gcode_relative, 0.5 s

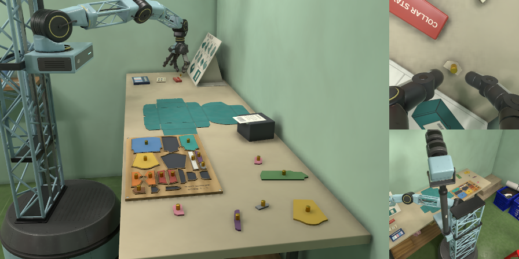R 600 768 45, 0 0 -100, -70 71 0, 30, tips 0 -27 175, 30 125 157, 0 26 178, -30 124 157. Base. Camera 649 -1738 582, 2 93 -36, 100 -2 0

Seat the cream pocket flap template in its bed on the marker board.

G91 G1 X0.4 Y0.8 Z-12.4 A0.0 B0.0 C0.0 S19.3
M100 (thumb) 0.0 4.9 1.2
M100 (middle) 0.0 -6.9 -0.5
